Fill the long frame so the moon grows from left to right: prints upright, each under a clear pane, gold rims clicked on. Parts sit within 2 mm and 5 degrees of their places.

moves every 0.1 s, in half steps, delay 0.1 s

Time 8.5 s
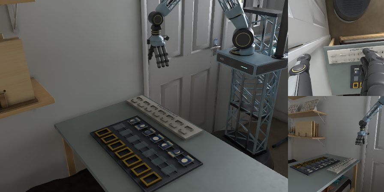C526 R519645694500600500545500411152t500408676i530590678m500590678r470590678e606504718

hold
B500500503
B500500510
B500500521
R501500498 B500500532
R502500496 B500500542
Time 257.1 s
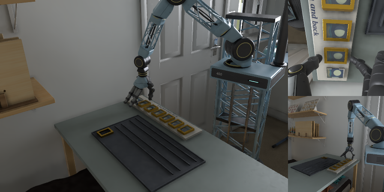C526 R495704662499600501418500443085t500445676i530621660m500553678r470622659e545533638

R497502496t500509497m500491497
R499504497498500499500t500511492m500489492
Rt500512487m500489487
R500504500t500510487m500495492
R500504500t500504493m500496493
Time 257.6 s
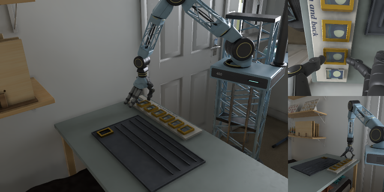C526 R495704662500600500418500443055t500460665i530621660m500538667r470621660e544534639

R500506500t500501497m500497495
hold
R500506500t500500498
R500506500t500501500
R500510500t500500503i500501499m500496498r500501499
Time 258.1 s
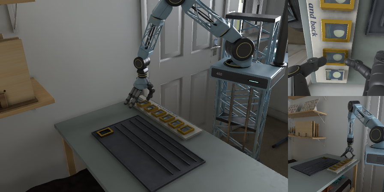C526 R495706662500600500418500443050t500462660i530621660m500535662r470621660e544534639

R500510500t500500499i500504497m500501500r500504497
R500514500i500505496m500501500r500505496
R500516500t500500499i500504496r500504496
R500522500t500500499e487518498
R500528500i500501499r500501499
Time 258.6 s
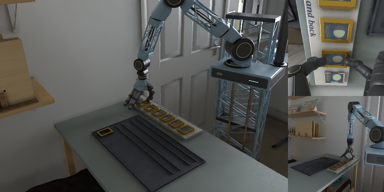C526 R495708662500600500418500443049t500462659i530622659m500535660r470622659e542537639

R500536500i500504496r500504496
R500542500m500501503
R502542501t500502502i500504497m500500504r500503497
Rt500502504m500499505r500504497
Ri500502498
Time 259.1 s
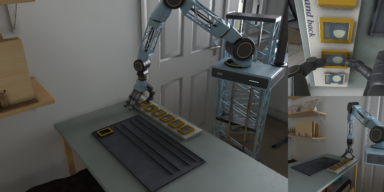C526 R495710662500600500418500443051t500461655i530624658m500536657r470622659e541538638

Rt500503505m500498506r500502498
R500536500t500501508m500501510
R500518500t500496514m500505516
R502498501t500494517m500507520
R502482501t500492518m500515523
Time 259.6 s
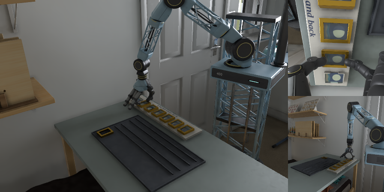C526 R494708661500600500418500443048t500462662i530625657m500533663r470625657e542537638

R502470501t500488513m500516517
R491466487t500486507m500526511
R475466465t500488501m500525503
R459466439t500492498m500510497
R445470417t500495497m500502495
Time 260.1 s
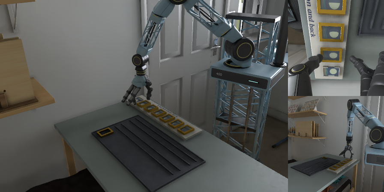C526 R490698655499600500418499443090t500445677i530625657m500558683r470625657e547531632

R434480404m500498496e499518421
R428488397
R427496395m500500499
R429500395500498500500
R428500397
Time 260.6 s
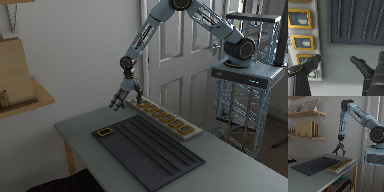C526 R472695628500600500418501443090t500442676i530625657m500556678r470625657e546539613

R428500397
R428500397e487550445
R428502397e486554446
R429504395e484558452
R430508398499498502500e481564457
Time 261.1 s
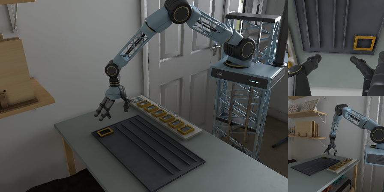C526 R454695601501600501418501443090t500442676i530625657m500556678r470625657e542553599

R438514409
R446520424
R461524447
R478526469
R491524487
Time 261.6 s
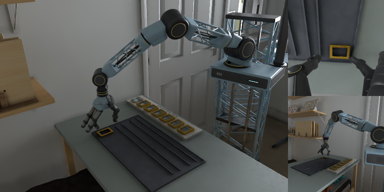C526 R442700583501600501419501442090t500442676i530625657m500556678r470625657e537568592

R497516496
hold
R502502501
hold
hold
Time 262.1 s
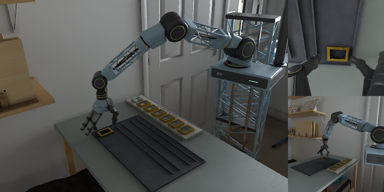C526 R441702582500600500419500442090t500442676i530625657m500556678r470625657e537569592

hold
R496518498
R493536496500498500500
R496536498
R502522501
R505506503499500502500
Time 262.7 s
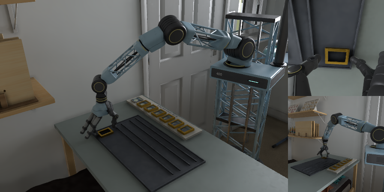C526 R440708582501600500419501441090t500442676i530625657m500556678r470625657e535574592

R504506504
R503506504
R504508502
hold
R500502500
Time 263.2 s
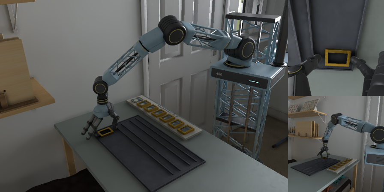C526 R441710583500600500419500441090t500442676i530625657m500555678r470625657e535574592

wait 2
Rt500502500m500498500
Rt500505500m500495500
hold
Rt500505500m500495500
Rt500505500m500495500
Rt500505500m500495500
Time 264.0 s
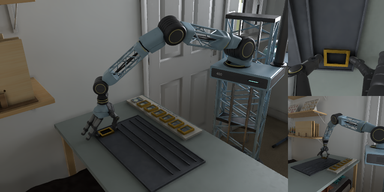C526 R441710583500600500419500441082t500446676i530625657m500552678r470625657e535574592

Rt500505499m500495499
Rt500501500i500499501m500498500
Rt500503500i500495505m500493500r500495504
Ri500493506r500493506
Rt500505500i500493506m500492500r500493506
R500496500t500506500i500493506r500492506
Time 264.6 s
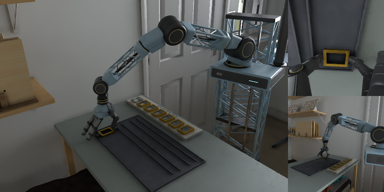C526 R441710583500600500419500441076t500449675i530620661m500549678r470620661e535574592

R500490500i500493505r500492506
R500482500r500492506
R501474503t500505500i500498502r500492505
R507458517i500496502r500495503
R518442536
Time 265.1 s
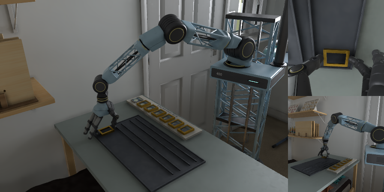C526 R441707583500600500419500441076t500450676i530612667m500549678r470610668e536571592

R530436566501500503500i500497502r500498501e525424521
R539444588i500496502e529420528
R547462604501500503500
R548476609502502501500
R550488610504502502500
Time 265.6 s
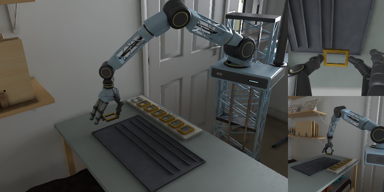C526 R450693604497600500419498441076t500450676i530606670m500549678r470606671e542549602

R550496610
R550500610503500504500
R549500612
R550500610501500503500e508466555
R550500610502500501500
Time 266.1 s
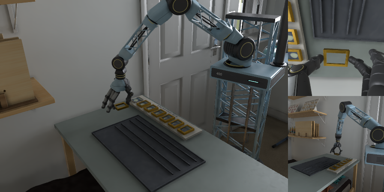C526 R463692633494600502419496442076t500450676i530605671m500549678r470606671e545538617

R549498612504502502500
R549500612503502504500
R549502612
R549506607502500501500
R545512598504500502500
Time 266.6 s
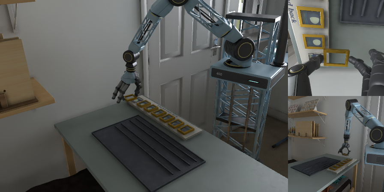C526 R476692663491600503419494442076t500450676i530605671m500549678r470606671e547531636

R539518582
R527522558
R514524534
R507522513
R503518504501500503500
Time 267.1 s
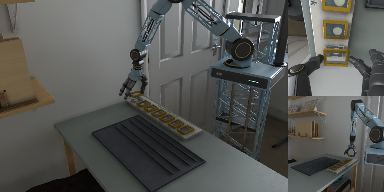C526 R483698679490599504419494442076t500450676i530605671m500549678r470606671e545532647

R500510500
hold
hold
hold
hold
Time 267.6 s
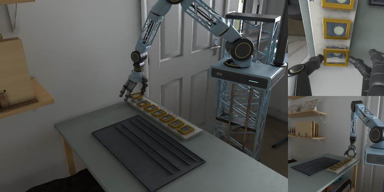C526 R483699679489599504419494442076t500450676i530605671m500549678r470606671e545533648

R505512498
R511524496
R510524498e488514501
R504516502
R497508501
R493504501498502499500
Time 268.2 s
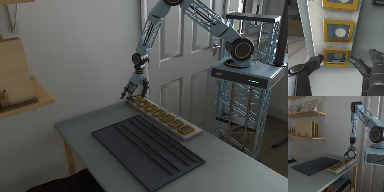C526 R484704679489599504419494442076t500450676i530605671m500549678r470606671e542535649

R493502501498502495500
R495504502496500489500
R496508500496498487500
R497510501495500488500
R500510500
